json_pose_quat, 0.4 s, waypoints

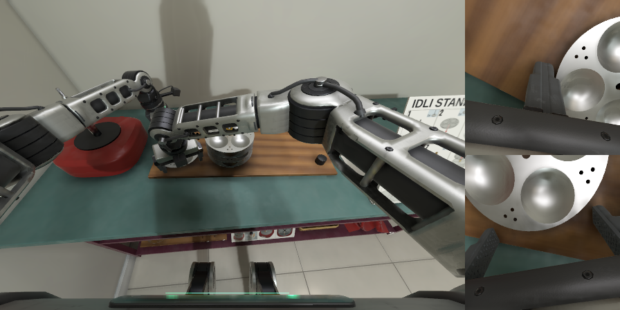R 432 166 37, 25 12 -96, 42 -91 0, 110. L 593 234 38, 8 -21 -97, -94 -35 0, 0. Base. Head 0 50. Camera 117 0 453, 64 0 -77, 0 -100 0
{"right": {"position": [0.432, 0.166, 0.037], "rotation": [0.032, -0.967, -0.212, -0.135], "gripper": 0.110}, "left": {"position": [0.593, 0.234, 0.038], "rotation": [0.065, 0.815, -0.568, 0.096], "gripper": 0.000}, "base": [0.000, 0.000, 0.000], "head": [-0.002, 0.871]}

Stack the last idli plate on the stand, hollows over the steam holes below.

{"right": {"position": [0.439, 0.170, 0.027], "rotation": [0.027, -0.968, -0.213, -0.129]}, "left": {"position": [0.587, 0.232, 0.027]}}
